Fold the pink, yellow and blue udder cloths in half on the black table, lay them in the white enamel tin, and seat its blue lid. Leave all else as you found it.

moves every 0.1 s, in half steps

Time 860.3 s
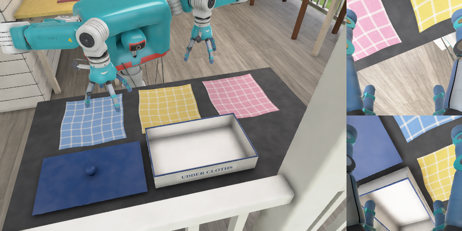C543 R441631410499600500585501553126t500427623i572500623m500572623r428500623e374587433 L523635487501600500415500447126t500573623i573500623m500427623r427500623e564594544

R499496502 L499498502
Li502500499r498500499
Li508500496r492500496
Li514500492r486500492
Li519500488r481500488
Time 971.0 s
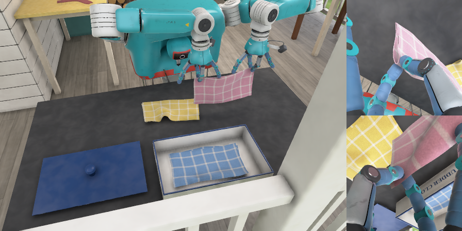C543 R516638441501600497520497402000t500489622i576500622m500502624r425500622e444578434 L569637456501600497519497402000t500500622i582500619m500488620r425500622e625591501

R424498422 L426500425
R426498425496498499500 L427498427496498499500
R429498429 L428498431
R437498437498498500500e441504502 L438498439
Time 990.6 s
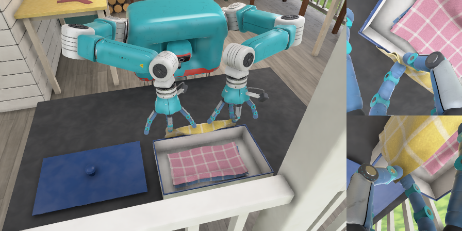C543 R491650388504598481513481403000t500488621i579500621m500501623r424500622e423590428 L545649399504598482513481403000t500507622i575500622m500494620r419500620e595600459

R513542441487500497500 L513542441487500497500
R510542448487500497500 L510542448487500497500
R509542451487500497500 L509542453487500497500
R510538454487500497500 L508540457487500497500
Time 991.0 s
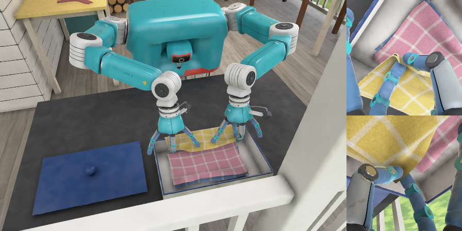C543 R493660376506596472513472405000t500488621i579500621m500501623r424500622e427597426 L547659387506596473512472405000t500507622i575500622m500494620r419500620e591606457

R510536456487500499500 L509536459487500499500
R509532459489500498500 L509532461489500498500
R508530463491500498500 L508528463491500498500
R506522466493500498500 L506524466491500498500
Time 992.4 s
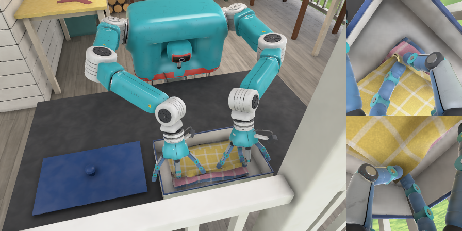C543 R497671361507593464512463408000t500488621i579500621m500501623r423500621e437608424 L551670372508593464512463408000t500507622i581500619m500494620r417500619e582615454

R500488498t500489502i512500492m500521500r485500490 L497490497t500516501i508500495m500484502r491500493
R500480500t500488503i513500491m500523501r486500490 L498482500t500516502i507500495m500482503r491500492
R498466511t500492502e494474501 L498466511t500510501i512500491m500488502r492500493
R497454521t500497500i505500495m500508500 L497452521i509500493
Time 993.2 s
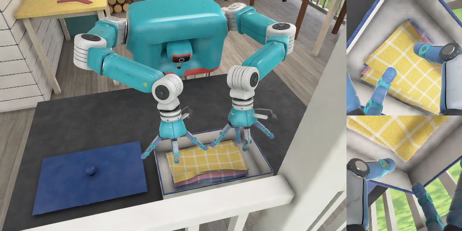C543 R494655371507594467512466407034t500476623i594500611m500524623r404500608e429596426 L549654382507594468512467406035t500524623i596500608m500476623r406500610e589605456

R486462569515500504500i503500497 L485462567515500503500
R489472556513500503500e483474508 L488472554513500503500
R493484532i502500498r498500498 L495484532
R497494511502500501500r498500498
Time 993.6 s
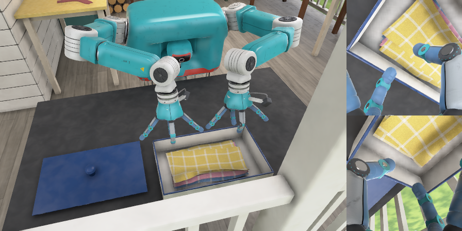C543 R492650383505597475513474404034t500476623i594500611m500524623r407500611e425591428 L546648394505597475513475404034t500523623i596500608m500476623r405500610e593601458

L500498502
Ri502500498r498500498
Ri503500497r497500497
Rt500493503i500500499m500507503r499500500
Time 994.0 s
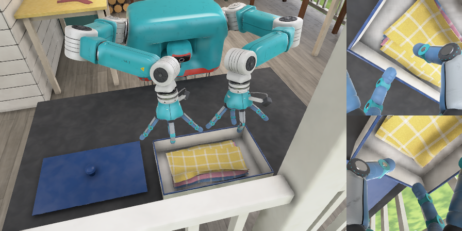C543 R492650383505597476513475404034t500476623i592500612m500524623r408500612e425591428 L546648394505597476513475404034t500523623i596500608m500476623r405500610e593601458

Rt500477505i493500505m500523505r506500505
Rt500464503i486500509m500538503r515500509
Rt500461497i484500508m500540498r518500510
Rt500473495i490500504m500528495
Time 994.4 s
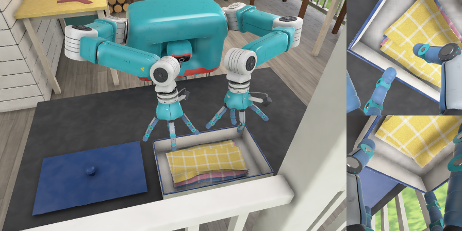C543 R492650383505597476513475404104t500441627i577500622m500558627r420500620e425591428 L546648394505597476513475404034t500523623i596500608m500476623r405500610e593601458

Ri496500501
Ri501500498
Ri503500497
R496496501t500505500i499500497m500496500r505500500 L499496502t500505500m500495500
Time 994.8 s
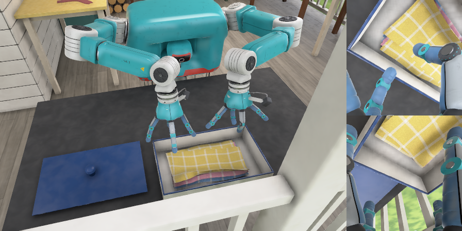C543 R492650383505597476513475404126t500427623i570500626m500572623r427500623e425591428 L546649394505597476513475404034t500523623i596500608m500476623r405500610e593601458

R481496498502500500500t500513500i490500497m500488500r513500500 L499492504501490504500t500514500m500487500
R462496495504500501500t500512500m500488500r512500500 L498488509503480505500t500521500m500479500
R449494492504498501500t500509500i491500499m500490500r511500500 L497486511504472507500t500525500m500475500
R442494491504498501500t500506500i489500500m500489500r511500500 L497486511504468509500t500520500m500478500
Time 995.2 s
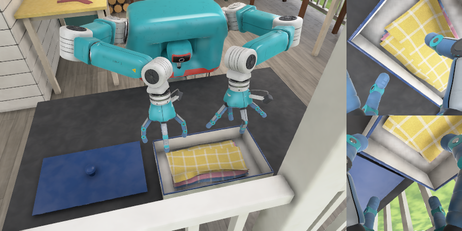C543 R485649381504597478513477404105t500441623i559500623m500559624r440500623e420591428 L546647395504597478526478406074t500545623i596500608m500457623r405500610e593600458

R440494492507498502500t500505500i488500500m500489500r511500500 L499484513504468509500
R438494490507498502500t500505500i488500500m500489500r511500500 L499484513506466507500
R439494488506498501500t500506500i488500500m500489500r511500500 L497484513506466507500
R438496490506498501500t500507500i488500500m500489500r512500500e465496510 L497484511506468507500
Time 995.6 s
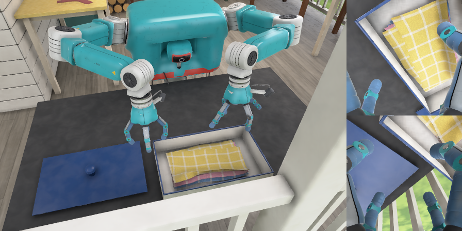C543 R472649379504598483515482403085t500448624i545500623m500546624r454500623e411592430 L545644397503598483550484415099t500556623i596500608m500444623r405500610e592599459

R440494490507498502500t500508500i489500500m500488500r512500500e468496512 L499484513506468507500
R440492490505498503500t500509500i495500500m500495500r505500500 L499484513505466505500
R438496490507498502500t500508500i496500500m500495500r505500500 L497484513505466505500
R438494490506498501500t500504500i498500500r502500500 L497486513505466505500
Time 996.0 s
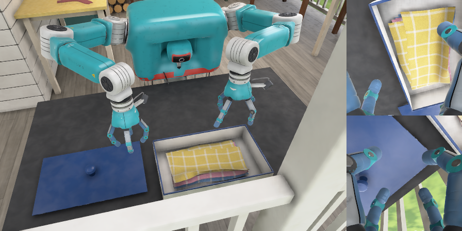C543 R458648376502599488517487402066t500458624i536500623m500537624r463500623e404592432 L545641400503599488570489430099t500556623i596500608m500443623r405500610e592598459

R440494490506498501500t500504499i491500498m500491498r509500498 L499486513505466505500
R440494490505498503500t500504500i499500500m500499500r501500500 L498484511505466505500
R440494490505498503500t500503499i498500499m500498499r503500499 L497484511505468505500
R440494490506498501500t500508498i492500498m500492498r508500498 L497484513505468505500
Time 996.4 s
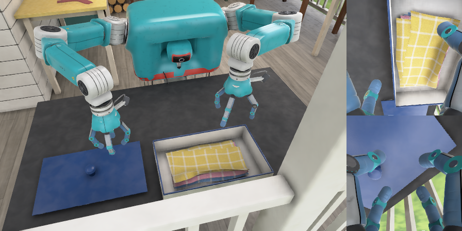C543 R445648374501600492519492402057t500463623i532500623m500533623r467500623e398594434 L544639402501600492586495449099t500556623i596500608m500443623r405500610e591596459

R440494490506498501500t500503500i502500500m500502500r498500500e483500508 L497484513505466503500e497484505
R438494488505498503500i504500501e486496510 L497484513507466502500
R440494490505498503500 L499484513507468502500
R444494491506500501500 L498484511507468502500
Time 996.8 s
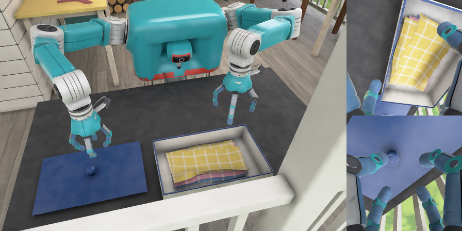C543 R432647372500600497520497402054t500466623i533500623m500533623r467500623e395594436 L544636405500600497596499472099t500556623i596500608m500443623r405500610e591593459

R451496493506500501500 L498488511504472501500
R460496495 L498490509504478501500
R479496497 L499492506502488501500
R494496499 L499494504500496500500
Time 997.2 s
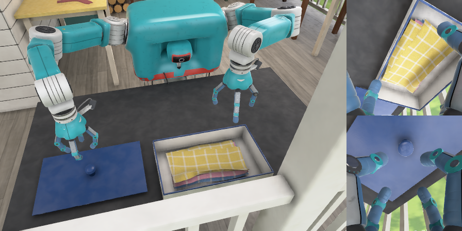C543 R424647370500600499520499402055t500466623i534500623m500534623r466500623e393595436 L544634406500600500599500489099t500556623i596500608m500443623r405500610e590592460

hold
hold
Lt500490500i497500502m500507500
L500498500t500487501i493500506m500508501r505500504
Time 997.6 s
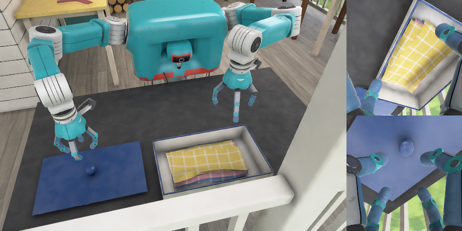C543 R424647370500600499520499402055t500466623i534500623m500534623r466500623e393595436 L544634406500600500599500489091t500551623i595500610m500447623r405500610e590592460

Lt500493502i493500506m500504501r506500505
Lt500494502i493500505m500503502r507500506
Lt500493502i492500505m500504502r507500505
Lt500492501i492500505m500505501r508500505
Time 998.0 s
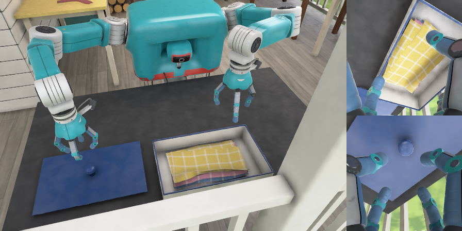C543 R424647370500600499520499402055t500466623i534500623m500534623r466500623e393595436 L544634406500600500599500489076t500541626i585500616m500451625r415500617e590592460

Lt500491501i492500505m500506501r508500505
Lt500490500i492500504m500506501r508500505
Lt500490500i492500504m500506501r508500504
Lt500490499i492500504m500506500r508500504
